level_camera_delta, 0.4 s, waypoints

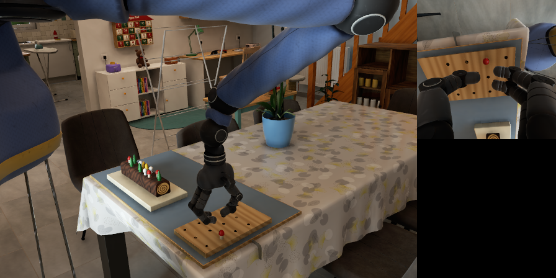R 0 580 941, 0 100 1, -88 0 -47, 23, tips 0 -24 158, 15 22 160, -15 22 160. Camera 670, -1 34 94, 100 4 0

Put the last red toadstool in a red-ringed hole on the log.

R508512491500500500499t500500500i500500500m500500499
